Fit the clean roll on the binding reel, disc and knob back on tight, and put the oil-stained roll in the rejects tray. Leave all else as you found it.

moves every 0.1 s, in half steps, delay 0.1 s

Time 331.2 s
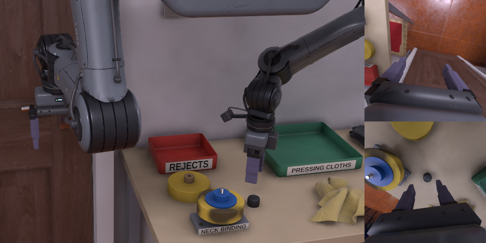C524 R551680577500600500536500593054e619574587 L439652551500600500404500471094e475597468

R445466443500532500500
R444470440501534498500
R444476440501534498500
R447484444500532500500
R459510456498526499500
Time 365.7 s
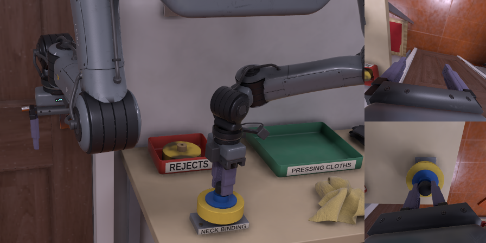C524 R531680557500600500520500402031e612597547 L439652551500600500404500471094e475597468

R498502499500604500500
R498502499500604500500
R498502499500604500500
R498502499500604500500
R498502499500604500512
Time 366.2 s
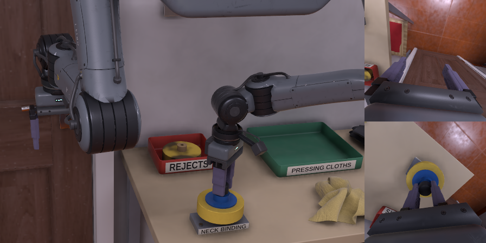C524 R531680556500600500429500429031e612598531 L439652551500600500404500471094e475597468

R497502501500604500500
R498502499500594500500
R498500499
R502496501500494500500
R501496503500442500500
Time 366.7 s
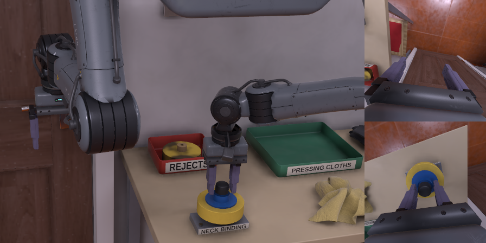C524 R531680556500600500402500478043e611598525 L438652551500600500404500471094e475598468

R499498502500408500500
R499500502500394500500
R500500500499392502500
R501500498500392500500e499500550
R500500500500392500500
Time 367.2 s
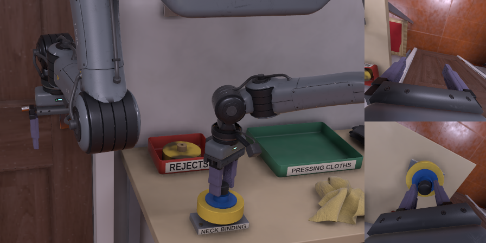C524 R531680556500600500454500411043e612598536 L438652551500600500404500471094e475597468

R499500502498392499500
R500500500498394499500e488496565
R498500499500394500500
R502500501500394500500
R501502498498394499500
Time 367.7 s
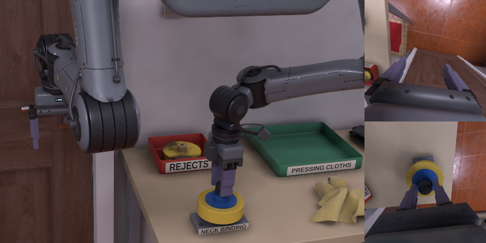C524 R531680557500600501554501416043e610596555 L438652551500600500404500471094e475597468

R500502500498392499500
R499500502500392500500
R500500500500394500500
R501500498498394499500
R500500500498392499500
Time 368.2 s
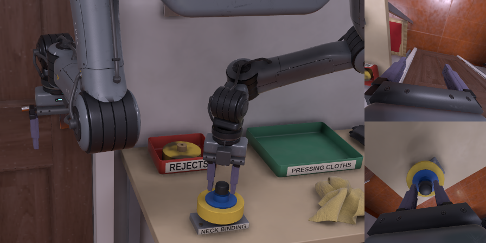C524 R531680556500600500599500514043e605591574 L438652551500600500404500471094e475597468

R499498502500392500500
R500498500500394500500
R498500499500392500500
R498500499500392500500
R500500500498392499500
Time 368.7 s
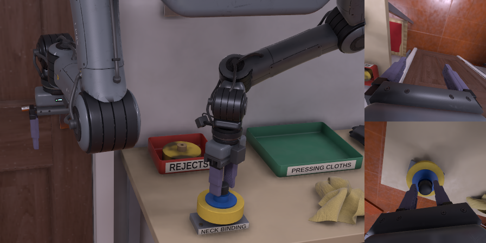C524 R531680556500600501538499592043e596583588 L438652551500600500404500471094e475597468

R500500500498392499500
R499500502500394500500
R500500500500394500460
R500500500498392499460
R500500500498400499460
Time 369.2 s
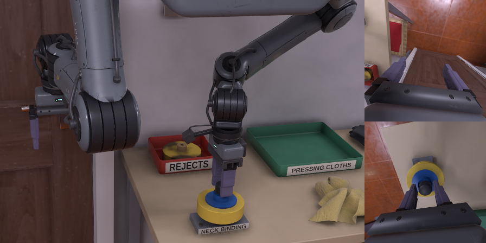C524 R531680556500600500440500580043e584575599 L438652551500600500404500471094e475597468

R500500500500438500500
R500500500500478500469
hold
hold
hold
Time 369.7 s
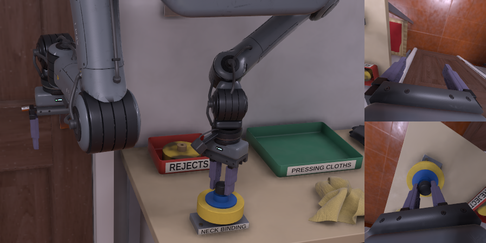C524 R531680556500600500420500560031e580572601 L438652551500600500404500471094e475597468

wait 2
R500500500500544500500
R500500500500588500500
R500500500500602500500
R500500500500602500500
R500500500500602500500e546532460
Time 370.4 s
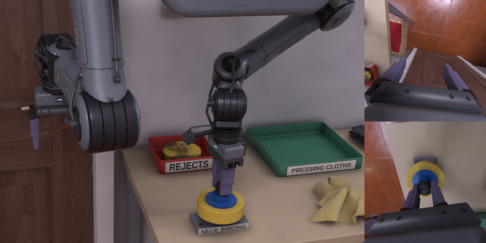C524 R531680556500600500490500599031e590578595 L438652551500600500404500471094e475597468

R500500500500602500500
R500500500500602500500
R500500500500602500500
R500500500500602500500
R500500500500602500500
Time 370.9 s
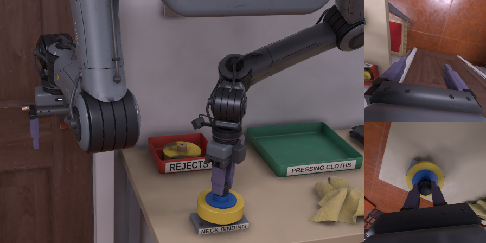C524 R531680557500600500577500564031e600586583 L438652551500600500404500471094e475597468

R498500499500602500500
R498500499500602500500
R498500499500602500500
R498500499500602500500
R498500499500602500500
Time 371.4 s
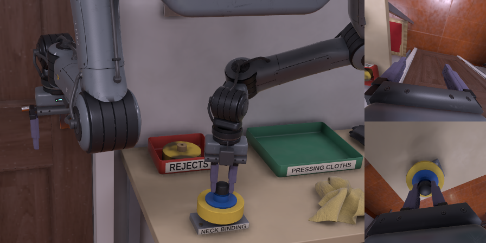C524 R531680557500600500598500480031e607592569 L439652551500600500404500471094e475597468

R498500499500602500500
R498500499500602500500
R498500499500602500500
R498500499500602500500
R498500499500602500500
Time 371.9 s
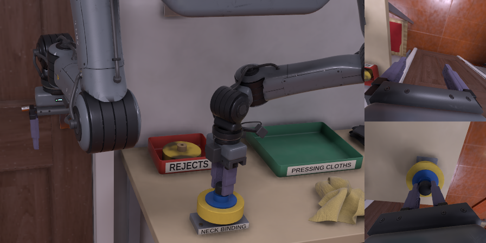C524 R531680557500600500528500404031e611597550 L438652551500600500404500471094e475597468

R498500499500602500500
R498500499500602500500
R498500499500600500500
R498500499500600500500
R498500499500602500500
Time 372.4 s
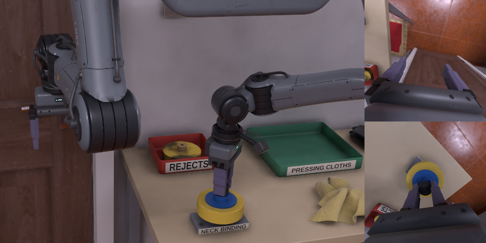C524 R531680556500600500444500417031e612598533 L438652551500600500404500471094e475597468

R498500499500602500512
R498500499500602500500
R498500499500592500500
hold
R497498501500492500500
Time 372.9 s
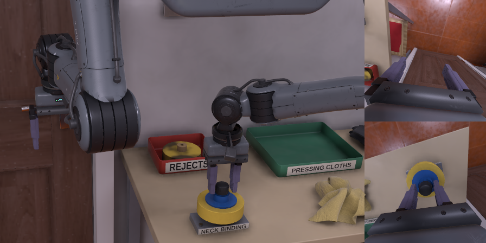C524 R531680556500600500402500481043e611598524 L438652551500600500404500471094e475597468

R499500502500442500500
R499500502500408500500
R499500502500394500500e505504547
R500500500500390500500
R500500500500392500500
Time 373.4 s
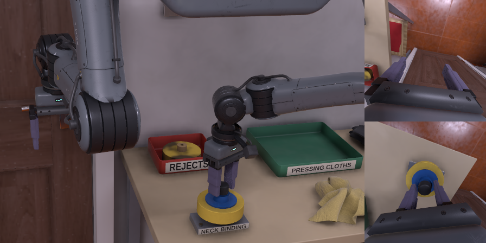C524 R531680557500600501445501416043e613598534 L438652551500600500404500471094e475598468

R498500499498392499500
R500500500498392499500
R500500500498394499500
R500500500500394500500e489492575
R500500500500392500500
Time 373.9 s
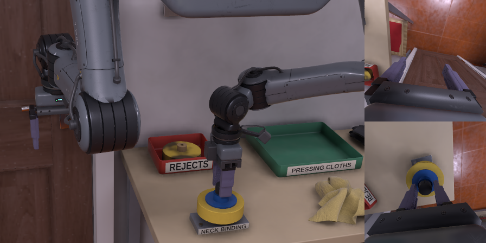C524 R531680556500600501554501416043e611597551 L438652551500600500404500471094e475598468

R502500501498394499500
R498500499498394499500
R500502500498392499500
R502500501500392500500
R500500500500394500500
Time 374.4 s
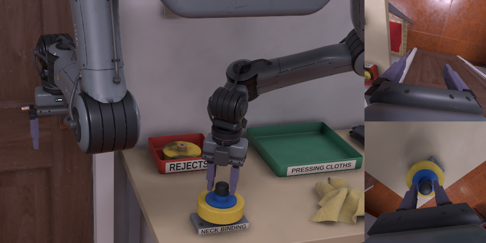C524 R531680556500600501600500504043e606592571 L438652551500600500404500471094e475598468

R500500500498394499500
R498500499498392499500
R498500499500392500500
R498500499499394502500
R500500500498392499500
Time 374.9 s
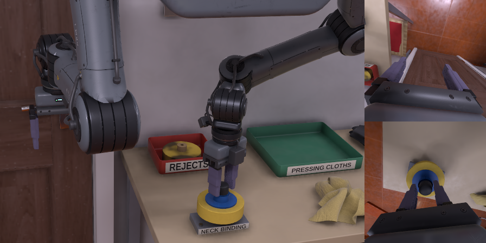C524 R531680556500600500557500582043e598585586 L438652551500600500404500471094e475598468

R499498502500392500500
R498498499500392500460
R502500501500392500460
R500500500498400499460
R500500500498440499500
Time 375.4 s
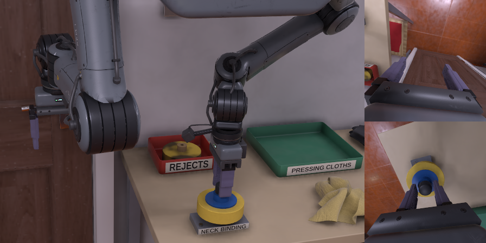C524 R531680556500600500459500591031e587577597 L438652551500600500404500471094e475598468

R500500500500480500469
hold
hold
hold
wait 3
R500500500500544500500
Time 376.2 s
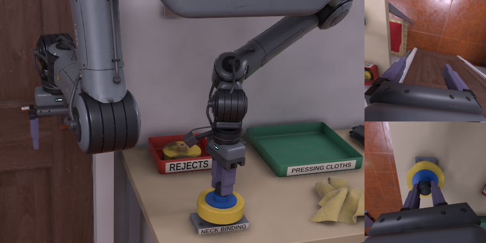C524 R531680556500600500452500587031e586576598 L438652551500600500404500471094e475598468

R500500500500588500500
R500500500500600500500
R500500500500600500500
R500500500500602500500
R498500499500602500500
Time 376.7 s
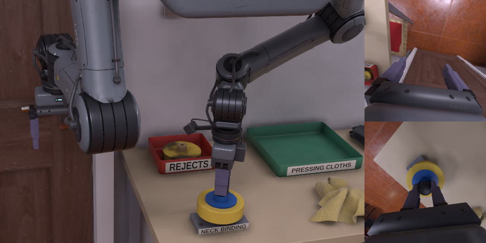C524 R531680556500600500540500592031e596584588 L438652551500600500404500471094e475598468

R498500499500602500500
R498500499500602500500
R498500499500602500500
R498500499500602500500
R498500499502602501500
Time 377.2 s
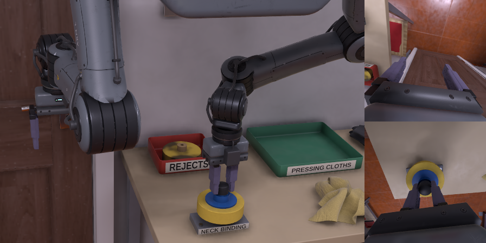C524 R531680557500600500600500508031e604590575 L439652551500600500404500471094e475598468

R498500499502600501500
R498500499500600500500
R498500499500602500500
R498500499500602500500
R498500499500602500500
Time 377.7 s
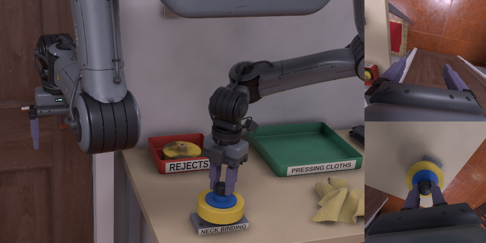C524 R531680557500600500570500428031e609596559 L438652551500600500404500471094e475598468

R498500499500602500500
R498500499500600500500
R498500499500600500500
R498500499500602500500
R498500499500602500500
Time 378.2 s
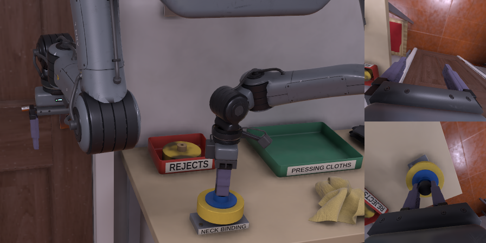C524 R531680557500600500479500402031e612598540 L438652551500600500404500471094e475598468

R498500499500600500500
R498500499500600500500
R498500499500602500512
R498500499500602500500
R498500499500592500500
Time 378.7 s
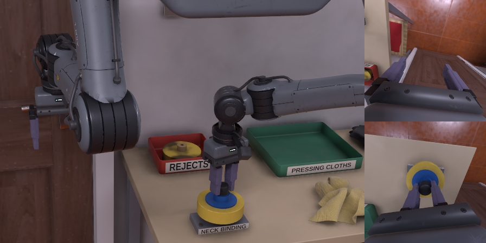C524 R531680557500600500404500471031e612598526 L438652551500600500404500471094e475598468

hold
R498500499501492498500
R497500501500442500500
R499500502500410500500
R500500500500400500500
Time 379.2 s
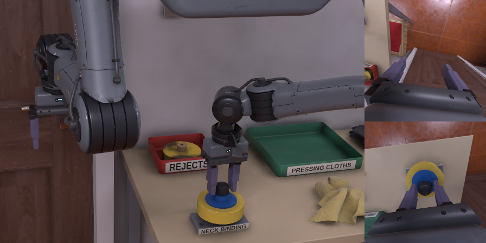C524 R531680556500600500421500439043e612598528 L438652551500600500404500471094e475598468

R500500500500396500500
R500500500500396500500
R500500500500398500500e496498555
R500500500498398499500
R499500502498398499500
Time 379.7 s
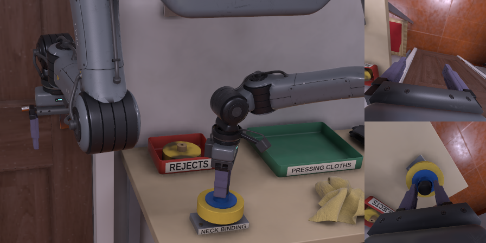C524 R531680557500600501498501400043e612598543 L438652551500600500404500471094e475597468

R498500499498400499500
R500500500500398500500
R500500500500398500500
R500500500498398499500
R500500500498398499500
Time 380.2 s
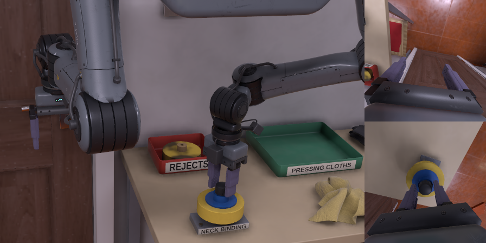C524 R531680556500600500583500444043e609595561 L438652551500600500404500471094e475597468

R500500500500398500500
R500500500500398500500
R500500500498398499500
R500500500498398499500
R500500500500398500500
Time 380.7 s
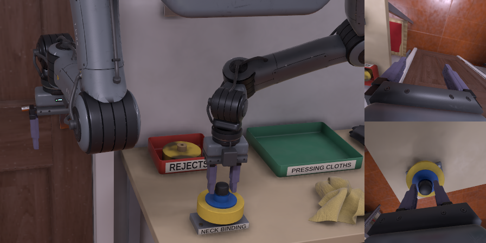C524 R531680557500600500588500547043e603589578 L438652551500600500404500471094e475597468

R498500499500398500500
R498500499498398499500
R500500500498398499500
R500500500500398500460
R500500500499398502460
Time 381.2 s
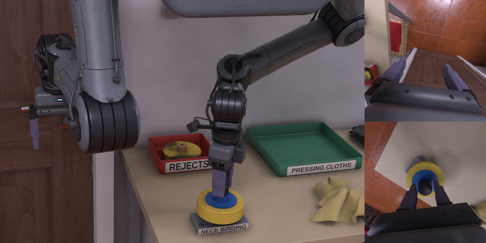C524 R531680556500600501519499598043e594582591 L438652551500600500404500471094e475597468

R500500500498404499460
R500498500498442499460
R498500499500482500500
R498500499500498500500
hold
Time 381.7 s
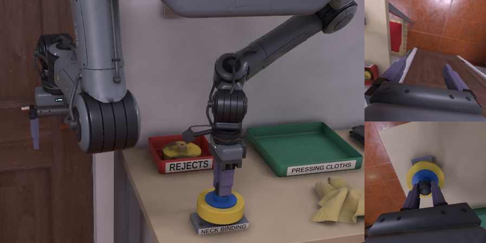C524 R531680556500600500473500596031e589578596 L439652551500600500404500471094e475597468

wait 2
R498500499500546500500
R498500499500590500500
R498500499500606500500
R498500499500608500500
R498500499500608500500
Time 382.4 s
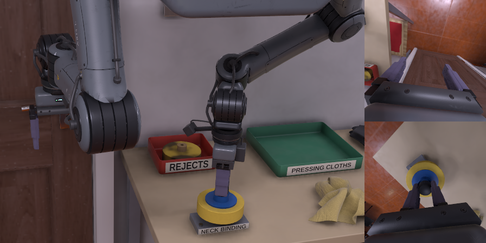C524 R531681556500600500536500593031e596584588 L439652551500600500404500471094e475598468

R498500499502606501500
R498500499502606501500
R498500499500608500500
R498500499500606500500
R498500499500606500500
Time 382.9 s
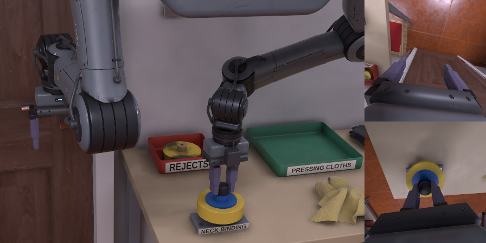C524 R531681556500600500600500508031e605591574 L439652551500600500404500471094e475598468

R498500499500606500500
R498500499500606500500
R498500499500606500500
R498500499500606500500
R498500499500606500500
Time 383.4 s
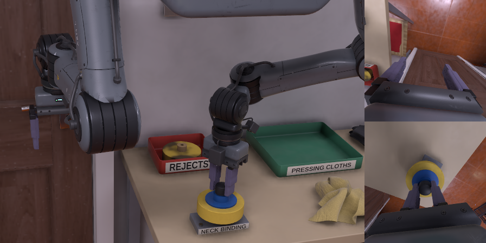C524 R531681556500600500560500420031e610596556 L439652551500600500404500471094e475598468

R498500499500606500500
R498500499500606500500
R498500499500604500500
R500500500500594500500
R498500499500584500500
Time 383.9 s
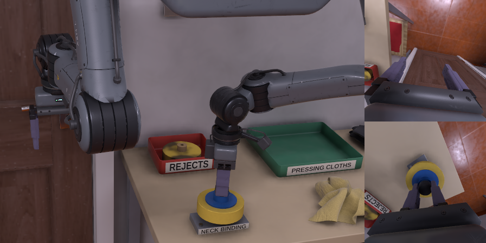C524 R531681557500600500467500406031e612598538 L438652551500600500404500471094e475598468

R498500499500580500500
R500500500500580500500
R501500498500582500500
R499500497500582500500
R499500497500580500500
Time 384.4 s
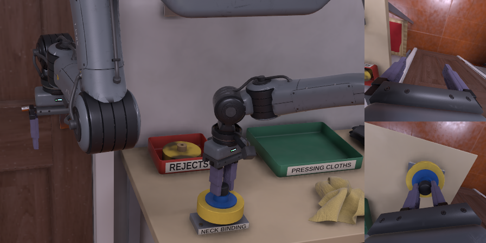C524 R531681557500600500415500447031e612598528 L438652551500600500404500471094e475598468

R498500499500576500500
R498500499500550500500
R498498499500520500500
hold
hold
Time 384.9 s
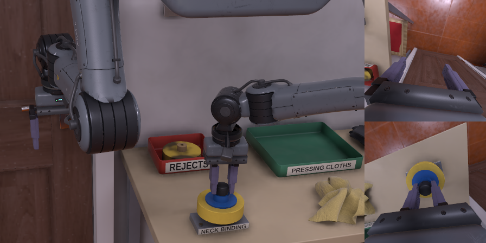C524 R531681556500600500401500486031e611598523 L438652551500600500404500471094e475598468

hold
R500500500500502500517
hold
hold
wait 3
R500498500500500500540
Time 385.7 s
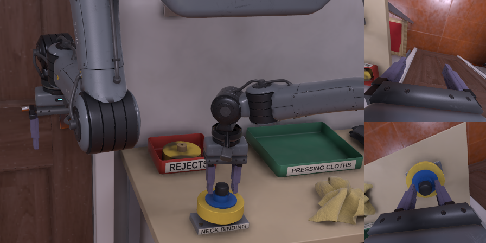C524 R531681556500600500401500487048e611598523 L438652551500600500404500471094e475597468

R500490500500496500540
R500480500500488500532
R500468500500480500500
R500458500500474500500
R500454500500470500500
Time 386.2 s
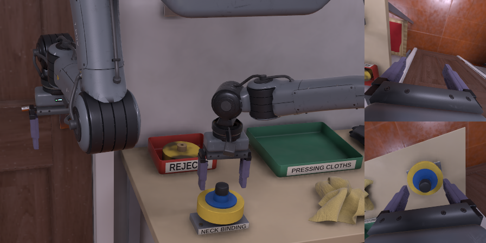C524 R531674556500600500404500473094e612597522 L438652551500600500404500471094e475597468

R500454500500468500500
R500454500500468500500
R500458500500472500500
R500468500500480500500
R499478502500486500500
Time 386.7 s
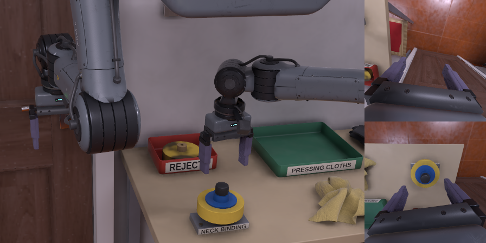C524 R531662556500600500414500449094e611596517 L438652551500600500404500471094e475598468

R500488500
R500496500500498500500
hold
hold
hold
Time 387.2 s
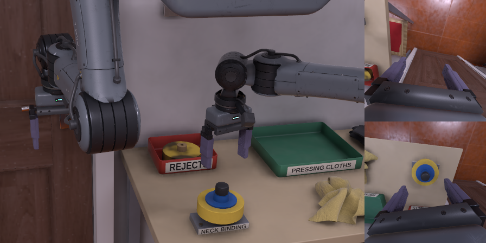C524 R531661557500600500416500446094e611596516 L438652551500600500404500471094e475598468

hold
R498500499
hold
R498500499
hold
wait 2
